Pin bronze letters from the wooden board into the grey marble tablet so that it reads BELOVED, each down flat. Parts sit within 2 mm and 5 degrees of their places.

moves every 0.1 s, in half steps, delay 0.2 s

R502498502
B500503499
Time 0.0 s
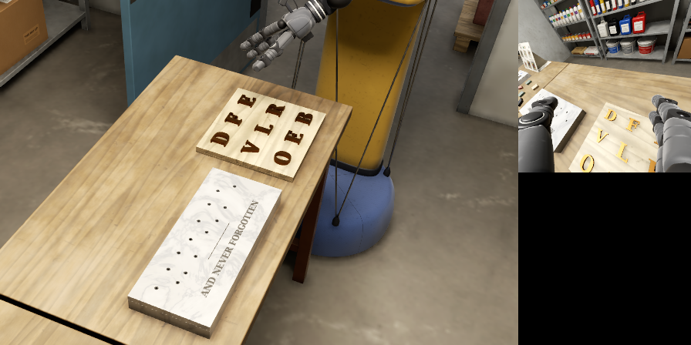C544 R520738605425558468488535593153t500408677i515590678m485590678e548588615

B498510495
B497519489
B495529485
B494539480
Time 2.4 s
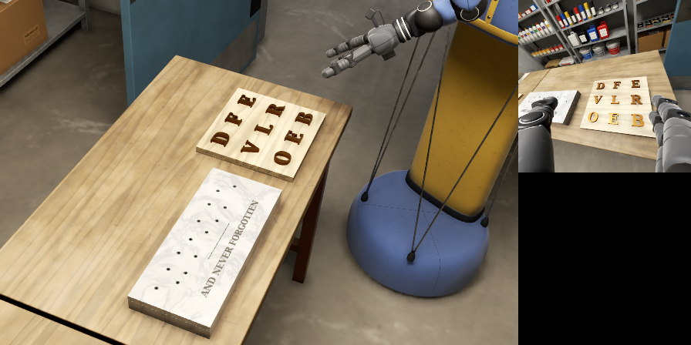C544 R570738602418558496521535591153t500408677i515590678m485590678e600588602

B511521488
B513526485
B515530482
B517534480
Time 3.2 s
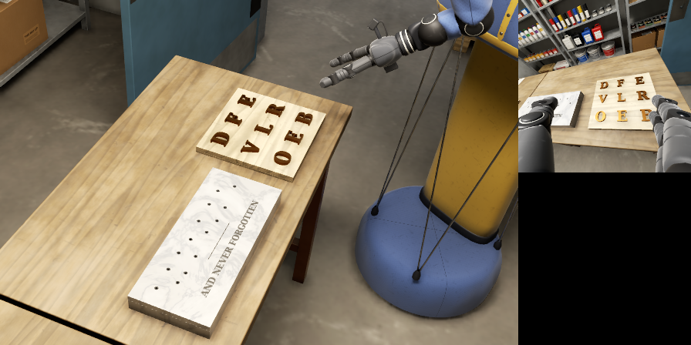C544 R570738589418558504529535589153t500408677i515590678m485590678e599588588

B527553469
B528555468
B530558467
B532561465
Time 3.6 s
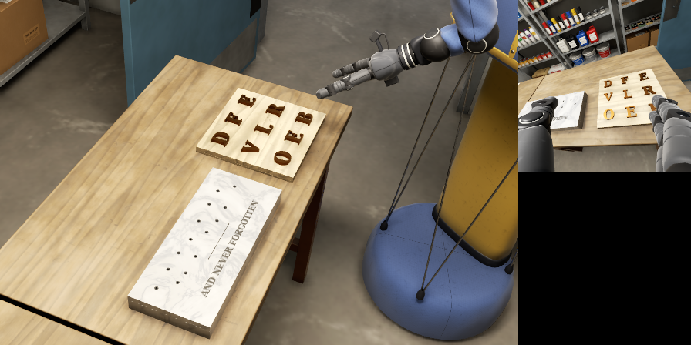C544 R568738577419558511537535586153t500408677i515590678m485590678e598588574

B533563464
B533564464
B533564463
B535566461
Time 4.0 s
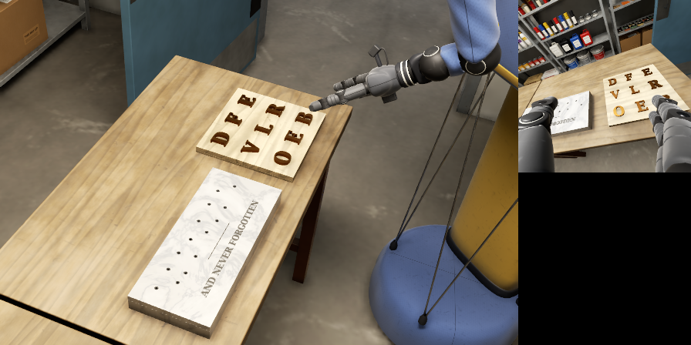C544 R566738563421558520546535582153t500408677i515590678m485590678e594588557

B534565462
B534566462
B534565463
B535567462
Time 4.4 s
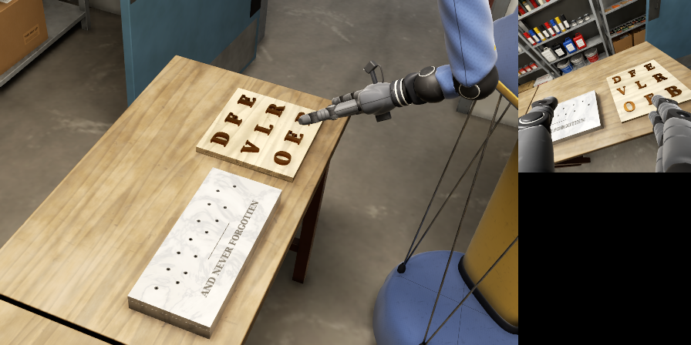C544 R561738548423558529555535576153t500408677i515590678m485590678e589588539

B534565462
B533563463
B532562465
B531559466
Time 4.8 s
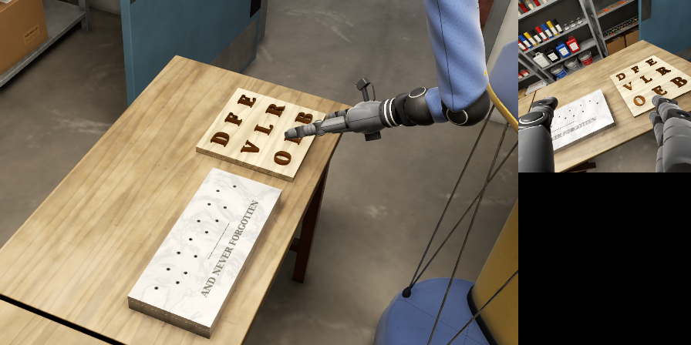C544 R554738534427558537563535569153t500408677i515590678m485590678e581588522

B530557467
B528554469
B526551471
B525549472
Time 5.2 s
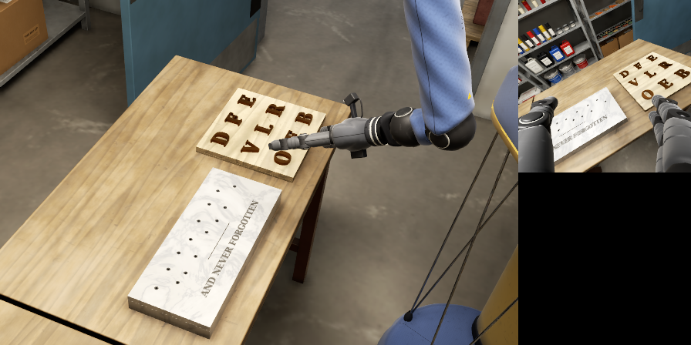C544 R547738522431558545570535562153t500408677i515590678m485590678e572588507

B523546474
B521541476
B519537478
B517534481
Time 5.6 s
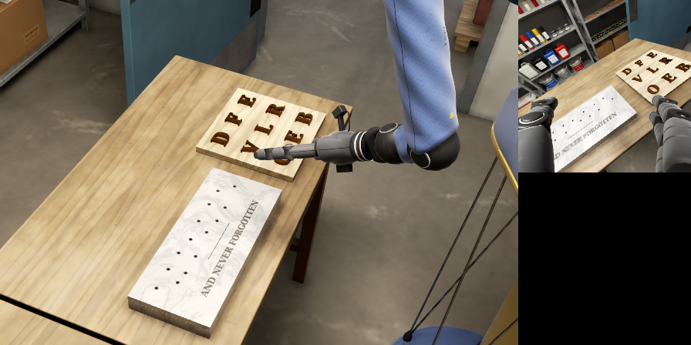C544 R541738513435558550575535556153t500408677i515590678m485590678e564588495

B515530483
B513525486
B510520489
B507515491
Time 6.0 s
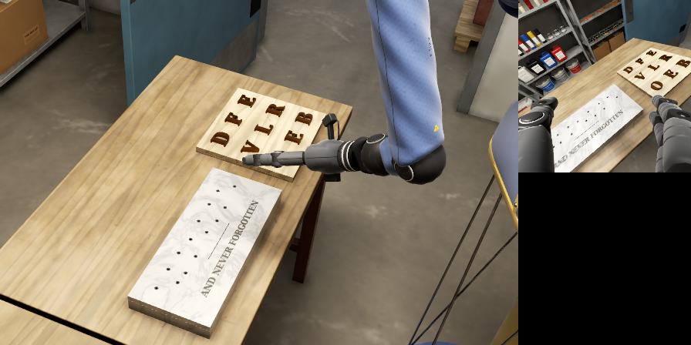C544 R536738507438558554578535552153t500408677i515590678m485590678e558588488

B505511493
B503506496
hold
hold
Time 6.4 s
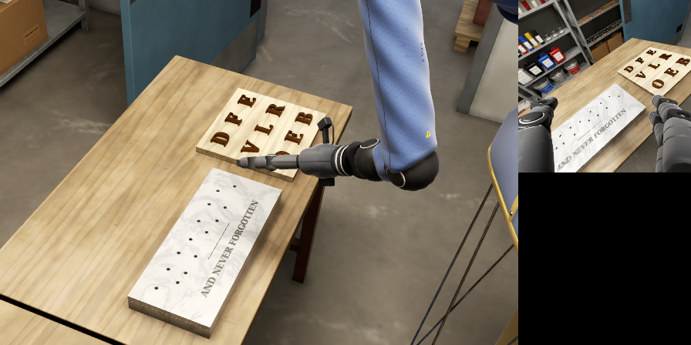C544 R534738505440558555579535550153t500408677i515590678m485590678e555588484

hold
hold
hold
hold
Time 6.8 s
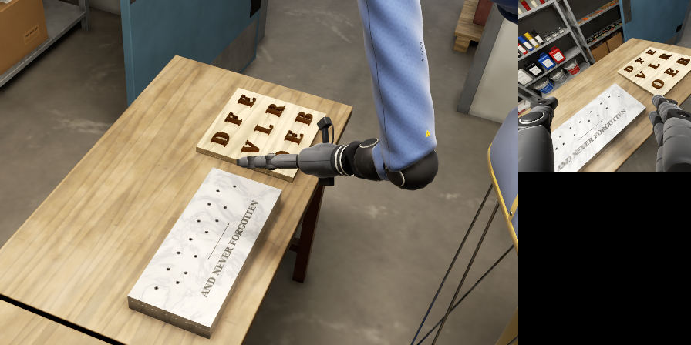C544 R534738505440558555579535550153t500408677i515590678m485590678e555588484

hold
hold
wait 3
R505498508498500500500t500503500i500497500m500497500
R508500521494502502500t500512500i500489500m500489500
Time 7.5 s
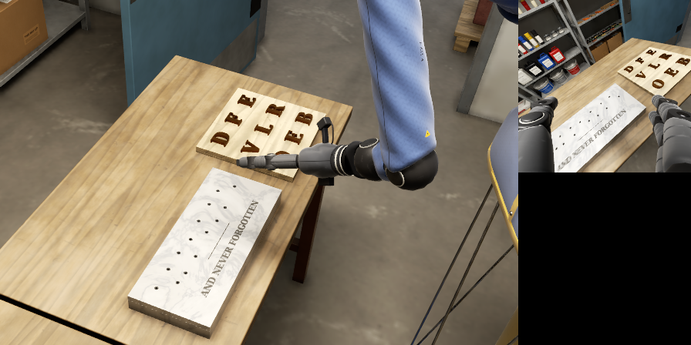C544 R534738505440558555579535550153t500408677i515590678m485590678e555588484

R511504543492504503500i500489500m500489500
R513506559490504503500t500510499i500489499m500489499
R510506569488506503500t500508499i500490499m500490499
R508508574488506503500t500507500i500489500m500489500
